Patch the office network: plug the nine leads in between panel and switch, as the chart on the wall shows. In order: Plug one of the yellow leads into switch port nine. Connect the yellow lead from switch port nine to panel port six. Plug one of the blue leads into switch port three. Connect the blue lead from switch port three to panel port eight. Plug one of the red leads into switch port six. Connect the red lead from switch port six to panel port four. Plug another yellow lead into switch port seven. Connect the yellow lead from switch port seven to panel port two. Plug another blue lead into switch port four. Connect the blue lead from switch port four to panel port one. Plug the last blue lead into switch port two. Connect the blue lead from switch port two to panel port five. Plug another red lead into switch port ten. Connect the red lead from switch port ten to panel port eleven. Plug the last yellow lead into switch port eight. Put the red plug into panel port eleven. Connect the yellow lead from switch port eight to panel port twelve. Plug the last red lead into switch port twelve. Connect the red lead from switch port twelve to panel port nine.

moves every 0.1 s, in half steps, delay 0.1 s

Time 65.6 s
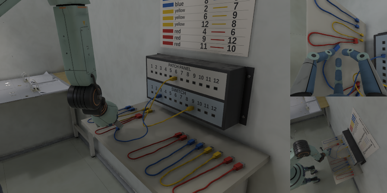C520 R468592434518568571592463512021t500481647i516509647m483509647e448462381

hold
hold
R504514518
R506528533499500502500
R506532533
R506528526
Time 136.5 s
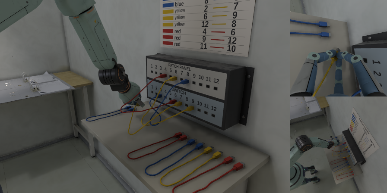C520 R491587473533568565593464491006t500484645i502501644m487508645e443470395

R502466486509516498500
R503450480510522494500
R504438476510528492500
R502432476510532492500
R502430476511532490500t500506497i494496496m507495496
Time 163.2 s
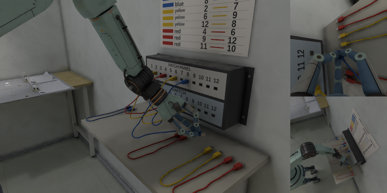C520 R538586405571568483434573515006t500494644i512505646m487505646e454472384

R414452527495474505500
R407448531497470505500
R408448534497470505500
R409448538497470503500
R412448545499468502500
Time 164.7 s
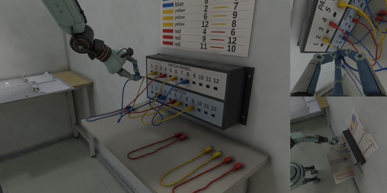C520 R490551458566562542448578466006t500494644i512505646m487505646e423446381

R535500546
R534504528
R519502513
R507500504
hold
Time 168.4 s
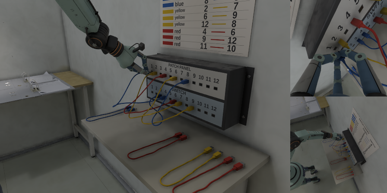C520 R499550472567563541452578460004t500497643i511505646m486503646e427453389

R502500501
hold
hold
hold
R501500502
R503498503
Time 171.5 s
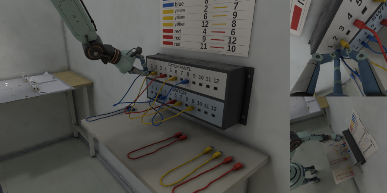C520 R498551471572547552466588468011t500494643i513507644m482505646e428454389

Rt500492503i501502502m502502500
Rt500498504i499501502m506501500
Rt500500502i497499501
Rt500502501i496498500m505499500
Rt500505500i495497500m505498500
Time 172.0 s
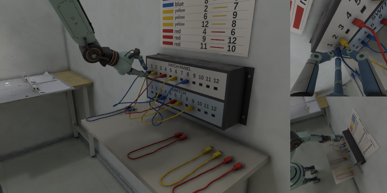C520 R498551471572545553467589469014t500488646i514508647m486507647e428454389

Ri495497500m504498500
R500500500501500498500i496497500m505498500
Rt500505500i499500500m505498500
Rt500505500m501500499
R501500502t500505500i500500499m500500499
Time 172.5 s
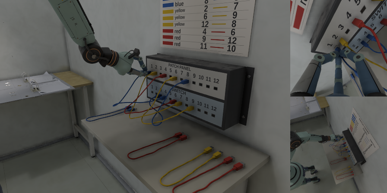C520 R498551471572545553468589469003t500493647i510506647m490505647e428454390

R507498506t500503497i493496496m507496496
R511498507t500501498i493496497m506496497
R514496510t500503497i491493496m509494496
R519496513t500503498
R523498514m510494495
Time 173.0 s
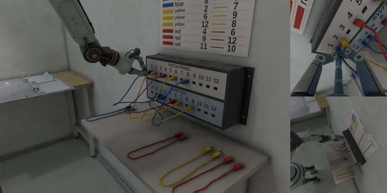C520 R498551471572545553467589468002t500496646i509507647m490506647e428454390

R525498517
R525498517
R523500514t500502499
R513502505t500498500i494494496m506494497
R504504499t500491502i499498498m500498499
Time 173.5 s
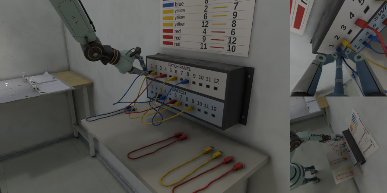C520 R498550472571546553467589468002t500498645i510508648m490508647e428454390

R502504499t500487502i503501499m497501500
Ri504502500m496502500
Ri505502500m496503500
hold
R500500500m499501500
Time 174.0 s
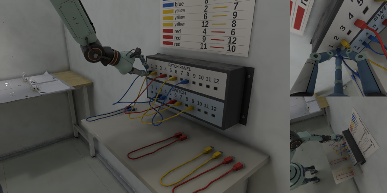C520 R499551472572545553468589469014t500485647i512508646m487507647e428454390

Ri503501501
hold
hold
Rt500497500i505502501m499501500
hold
Rt500498500i505503501
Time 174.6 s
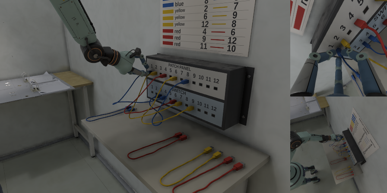C520 R499551472572545553468589469017t500484647i514508646m485509647e428454390

Rm499500500
R499500498
R495502495
R492502492
R493502494
hold
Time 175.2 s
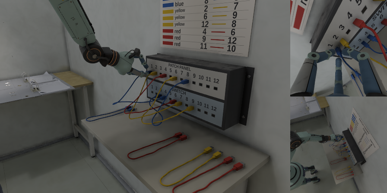C520 R498551471572545553468589469021t500482647i517509647m484509647e428454390

hold
Rt500505500i497499500m504498500
Ri495498500
Rt500505500m504497500
Rt500506500i495497500m505497500
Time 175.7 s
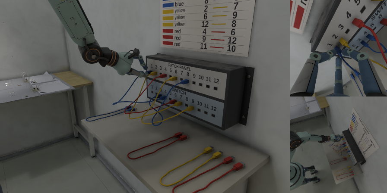C520 R497551470572545553468589469015t500486647i515509647m487508647e428454390

Rt500505500i495497500m505497500
Rt500506500i495497500m505497500
Rt500506500i495497500m505497500
Rt500506500i495497500m501500500
R502500501t500506499i499499499m501500499
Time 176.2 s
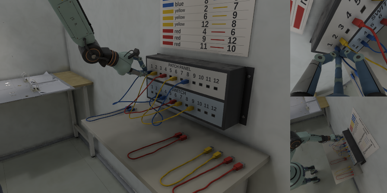C520 R497551471572545553468589469002t500493647i510505648m492505648e428454390

R507498506t500503499i496498498m504498498
R512498509t500511494i486492491m515491491
R516498510t500520486i473484480m528483480
R519498513t500517489i477486484m524485483
R524498519t500511493i482489488m519489488
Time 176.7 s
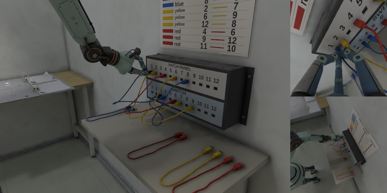C520 R499550471572545553467589469000t500498646i508506647m492505647e428454390

R526498519t500506497i487492493m513492493
R526500519t500504498i491493495m510493495
R523502516t500503498i491493495
R508504508t500499499i494494496m506495496
R498506499t500491500i501498498m499499498
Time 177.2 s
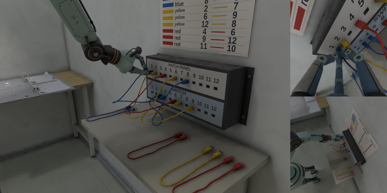C520 R499550472572546553467589468000t500498646i509507647m492507648e428455390

R497504497t500487501i504501499m495502499
Ri505503500m495503500
Ri505503501m494504500
Rm497502500
hold
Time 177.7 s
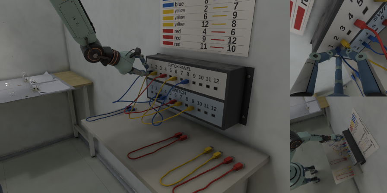C520 R499550471572545553468589469015t500484647i513507646m487508647e428454390

R498500499t500497499i505503500m497501500
R484492490m498501500
R467482477498500499500t500498500
R448476464487494495500
R437478457472484489500i499500500
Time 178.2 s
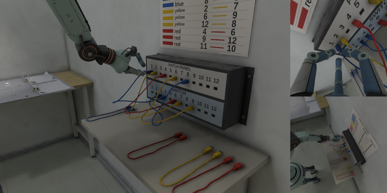C520 R494548468572545553469589467022t500482646i518510646m484509646e426452388

R443494466461478484500
R459514483454474480500
R473530501452472479500
R480540513454472480500
R485546519454472478500
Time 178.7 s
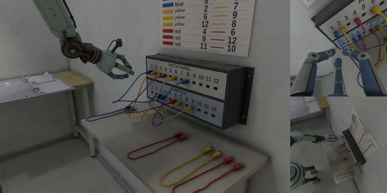C520 R482551463569553550495572431021t500482647i516510646m484509646e420446383

R486548521454470478500
R487550526454468480500
R490552529456468480500
R490554530456466480500
R490556530456466480500
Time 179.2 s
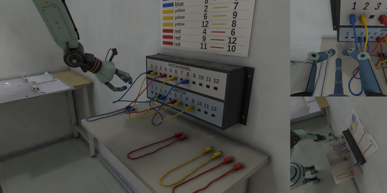C520 R478565469566559546530535411021t500482647i516510646m484509646e421454393

R492556531456466480500
R492556531458464481500
R490556530458464481500
R490556529458464481500
R490554529461464482500
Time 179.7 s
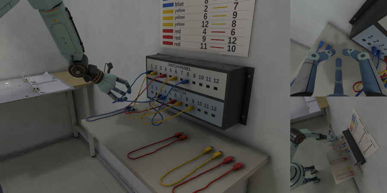C520 R475580477563565541561490422021t500482647i516510646m484509646e423465404

R493550527465466485500
R494538521472474487500
R496526515480480491500
R496516507489488495500
hold
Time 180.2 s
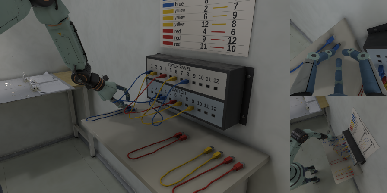C520 R474591483561568539575464445021t500482647i516510646m484509646e423476411

R500500500
hold
R501500502
R512512509500504500500
R525526517500506500500
R528532520500506500500
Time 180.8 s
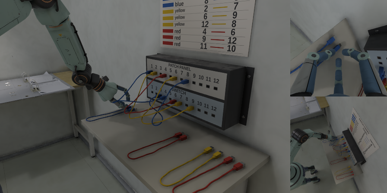C520 R474592484562568539575464445021t500482647i516510646m484509646e423478412

R525530517500506500500
R518526511
R509522506
R503514503
hold
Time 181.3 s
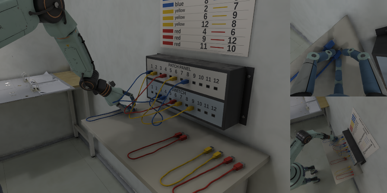C520 R480600488563568536573464442020t500483646i516510646m484509646e426487415

Rt500497501
Rt500501501i498499500m502498500
Rt500503501i497498500m503497500
Ri496498500
Rt500497501i496498500m499500500
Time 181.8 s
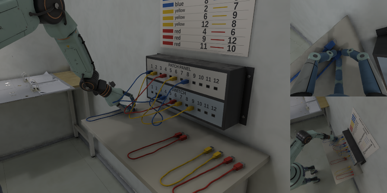C520 R480600488563568537573464442016t500486646i515509646m486509647e426487415

Ri496498500
Ri496498500
Ri496497500
Ri496497500
Ri496497500
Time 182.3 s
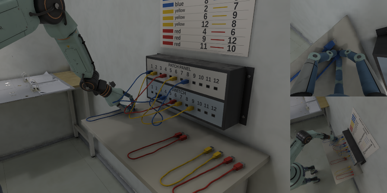C520 R480600488563568537573464442012t500486646i509506647m486510646e426487415

Ri496498500
Rt500498501i499499500m500499500
Rt500502499i495497497m505496498
Rt500504499i493496496m506495497
R498500499i493496495
R497494497
R493482494t500504498m506496497
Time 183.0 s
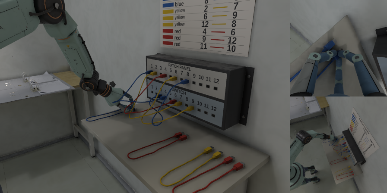C520 R480600488563568537573464442008t500486646i506503646m486509646e426487415

R491468494t500505497i496498498m507495496
R489456493t500506497m508494496
R489454493
R491462494
R495472497
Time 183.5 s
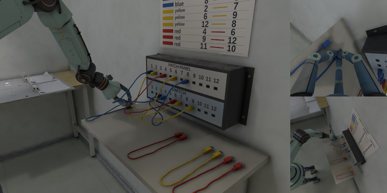C520 R478590486563568537573464442006t500486645i503502644m487509646e424479412

R499484498i498499500
R500494500500502500500
R500500500
Rm507493495
R501500498
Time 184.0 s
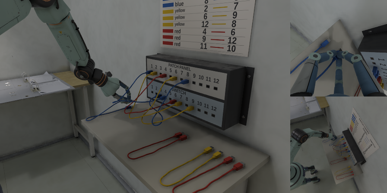C520 R477587486563568536573464442006t500486646i503502645m487509646e423476411

R509492488502498494500
R520480472503494488500
R533468455506492485500t499507497i499500500m506493496
R542460443508490484500
R546460442510488484500
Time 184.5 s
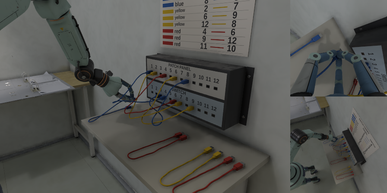C520 R483582479567561541572459444006t500486646i503501645m487508646e425472407

R550462443512490487500
R552474452510492492500m507492496
R556486461505494495500t500506497i494497496m508495496
R553494472
R542500482
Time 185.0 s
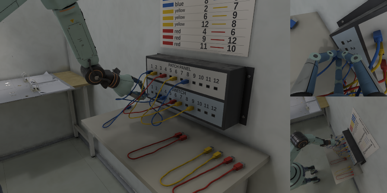C520 R497574466569552551573457446006t500486646i503501645m487508646e434465397

R525502490
hold
R502500501
hold
hold
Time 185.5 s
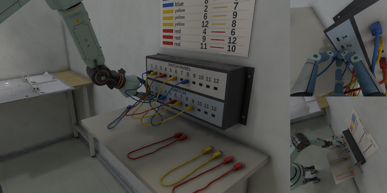C520 R501575464569552551572457446005t500486646i503501644m487509646e437466395

hold
hold
R502500501
R509498506502498501500
R514498510
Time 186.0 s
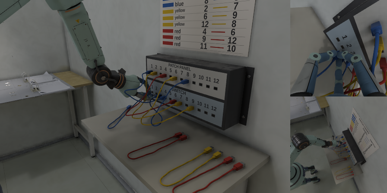C520 R502575464569552551572457446005t500486646i503501644m487509646e437466396

R512498509
R509498506
R509500506t500507497i493496496m510494495
R509500506t500508496i492496495m511493494
R510500509t500509496m512493494
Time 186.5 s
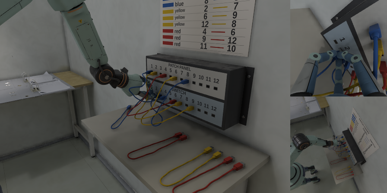C520 R504574466568552552573458446005t500486646i502501644m487508646e438467396

R514500510
R516502510
R518502511i492496495
R516504510
R516504510
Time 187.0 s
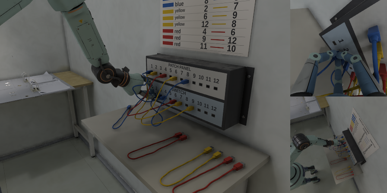C520 R505574467568552551573458446005t500486646i501500644m486506646e438467396

hold
hold
R511504507t500508496i495498496m511496495
R503504503503496497500t500504498i503502499m506499497
R492508492506496491500t500498500i511507502m500502500
R479510484510498486500t500504498i499500500m505499498
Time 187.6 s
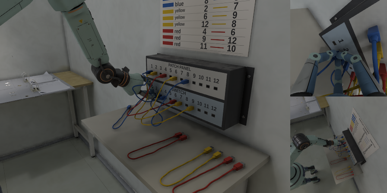C520 R505574467569551551572458445005t500485646i501500643m486506646e438467396

R481508485507498489500t500517491i483491489m519489488
R490504491t500528483i469482474m529481476
Rt500526483i472484474m528481475
Rt500519488i478487481m523485481
R505500505t500495502i503502505m495503503
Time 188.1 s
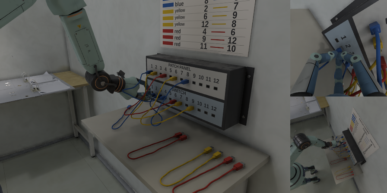C520 R502575464571544554570455444000t500490644i500499642m492505643e438469397

R510498509
R518496511i502502504
R521498514m499500500
R527498515t500504499i495497496m507496497
R529500516m507496497
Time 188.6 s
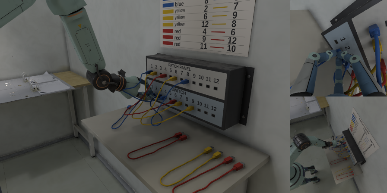C520 R503574466571545555571456445005t500485645i502501646m487507646e438469397

R504504501500500500500
hold
Rm504498498
hold
hold
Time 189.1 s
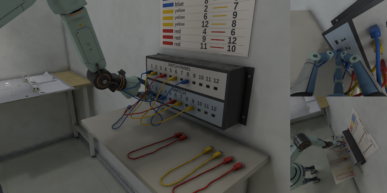C520 R503574466570546555571456446001t500487645i501500645m490506645e438468397

R510502501501504498500
R513504499
R519502505501504498500
R526500511
R531500514
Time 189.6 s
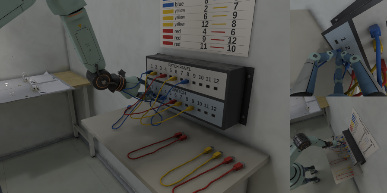C520 R503574466571545554570455445001t500487645i501500645m490506645e438469397

R537500518
hold
R532504512
R520506503t500502501i500501499m502499499
R507508496t500499502i507505501m499500500
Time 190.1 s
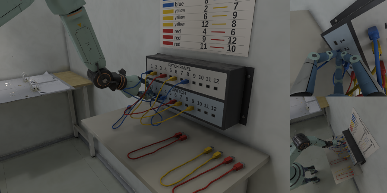C520 R503574466570546554571456445001t500487644i501500645m490506645e438469397

R505508495t500498502i512508502m497502501
Rt500498502i511507502m496502501
Rt500497503m496502502
Rm496502502
hold
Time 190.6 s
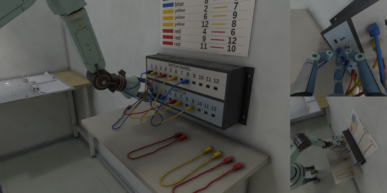C520 R503574465572545554570455444013t500486645i512507646m488507646e438469397

Rt500495502i503502500m495502501
R494496492t500493502m494503501
R476484479t500492502m494503500
R470476480499502502500t500496500m495503500
R481476487498502506500t500501499
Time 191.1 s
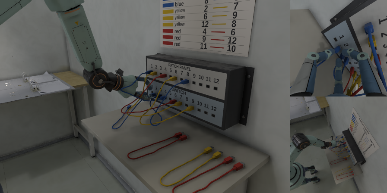C520 R500572462572545553570455444024t500479648i516509646m482510647e437466396

R498494499497502505500
R512518509495502505500m500499500
R514522510m503498500
R507510504499500502500i501500500
Rm503499500
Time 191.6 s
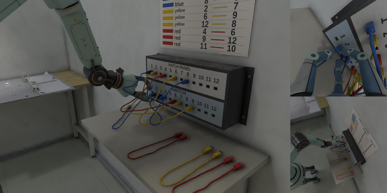C520 R501573463571549551570456444024t500481647i516509647m481510647e436465395

hold
hold
R501500502
R506506508503500497500
R510514511506500491500
R508510508
